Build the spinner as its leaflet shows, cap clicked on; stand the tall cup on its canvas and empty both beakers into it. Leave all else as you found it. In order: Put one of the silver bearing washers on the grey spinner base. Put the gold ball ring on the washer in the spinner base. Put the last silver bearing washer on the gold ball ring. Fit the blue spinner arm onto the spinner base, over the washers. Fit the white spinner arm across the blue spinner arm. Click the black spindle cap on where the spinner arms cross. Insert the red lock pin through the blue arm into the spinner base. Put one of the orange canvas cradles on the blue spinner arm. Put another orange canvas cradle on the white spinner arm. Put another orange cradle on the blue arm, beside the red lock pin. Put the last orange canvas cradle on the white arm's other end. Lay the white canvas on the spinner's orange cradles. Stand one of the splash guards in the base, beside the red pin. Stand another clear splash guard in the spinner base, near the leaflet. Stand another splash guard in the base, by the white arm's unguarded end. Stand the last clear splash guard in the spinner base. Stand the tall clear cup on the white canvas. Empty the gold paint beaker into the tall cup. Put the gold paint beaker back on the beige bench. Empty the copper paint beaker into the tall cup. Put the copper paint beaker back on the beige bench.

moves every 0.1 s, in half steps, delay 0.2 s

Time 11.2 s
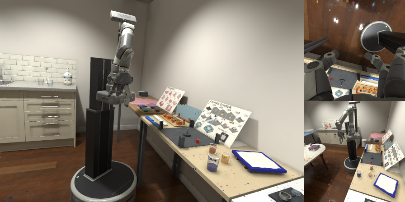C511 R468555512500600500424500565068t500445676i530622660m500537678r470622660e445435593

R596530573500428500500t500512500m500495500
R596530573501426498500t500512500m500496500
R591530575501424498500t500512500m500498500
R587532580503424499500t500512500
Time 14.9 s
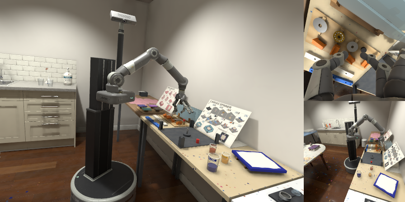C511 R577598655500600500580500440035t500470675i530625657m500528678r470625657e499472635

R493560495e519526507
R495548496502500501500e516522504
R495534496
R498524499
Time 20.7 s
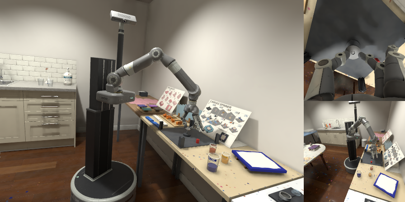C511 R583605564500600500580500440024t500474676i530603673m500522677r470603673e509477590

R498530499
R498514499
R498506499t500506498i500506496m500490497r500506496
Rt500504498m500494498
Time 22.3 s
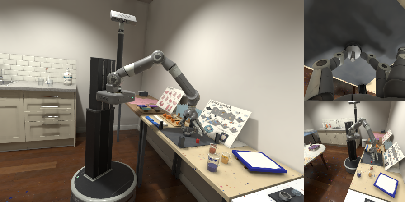C511 R583613563500600500580500440036t500469676i530624658m500528678r470624658e512480589

R500474500t500503499i500499501m500495499r500499501
R500448504t500506498i500493506m500490497r500493506
R497428525500502500500t500508498m500488497
R494428552500504500500t500501500i500501499m500499500r500501499
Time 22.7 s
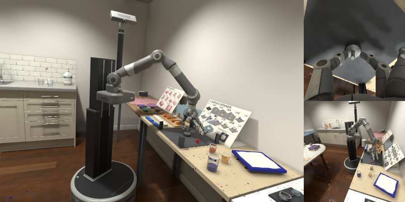C511 R583607564500600500580500440029t500471675i530623659m500524677r470623659e510477590

R493452583500508500500t500498501i500505496m500506502r500505496
R489482608501510503500
R487498620501510503500
R488500622500510500500
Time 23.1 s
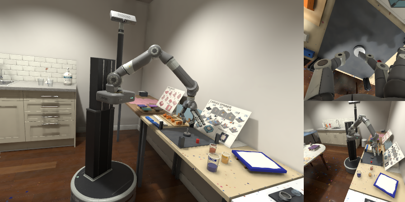C511 R581597581500600500576500435028t500473675i530624657m500524678r470624657e504469600

R487500620500512500500e486492572
R487500620500512500500e487496570
R489500620500510500500
R487500618500510500500
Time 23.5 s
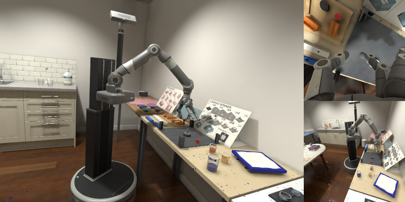C511 R578597607500600500570500429030t500472675i530625657m500526678r470625657e501466615

R487500618500510500500
R487500620500510500500
R486500621502512501500
R487500620502512501500
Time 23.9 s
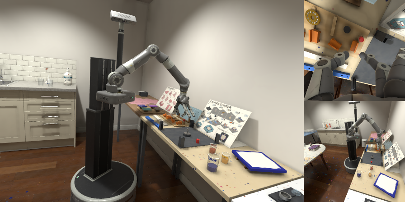C511 R575597633500600499564499423030t500472675i530625657m500526678r470625657e497467628

R487500618500510500500
R488504616500510500500
R490520601500508500500
R490540578500506500500
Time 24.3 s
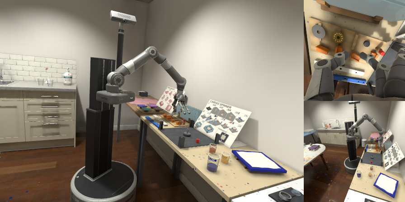C511 R572597660500600500557500418030t500472675i530625657m500526678r470625657e494471641

R495550545
R498548516503502499500
R499528502
hold
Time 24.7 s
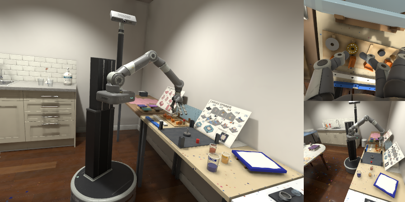C511 R571607671499600499554500416030t500472676i530625657m500526678r470625657e496478648

hold
hold
R501500498
hold
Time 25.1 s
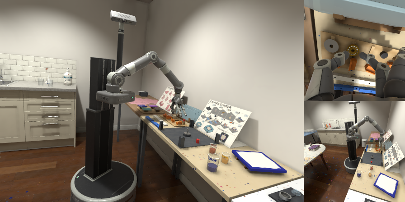C511 R571608671500600500554500416030t500472676i530625657m500526678r470625657e496478648

hold
hold
R498514499
R494526500
R496528500
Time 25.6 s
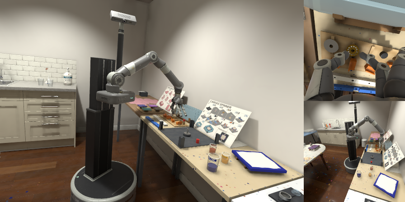C511 R571609671500600500554500416030t500472676i530625657m500526678r470625657e497479648

R498520499
hold
R500502500
hold
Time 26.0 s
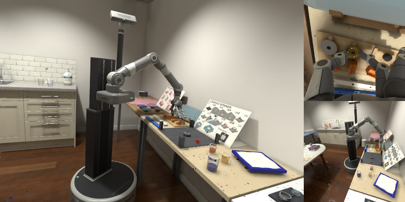C511 R570614671500600500554500416030t500472676i530625657m500526678r470625657e498481648

Rt500504500m500496500
hold
Rt500504500m500495500
Rt500504500m500496500
Rt500501500m500499500
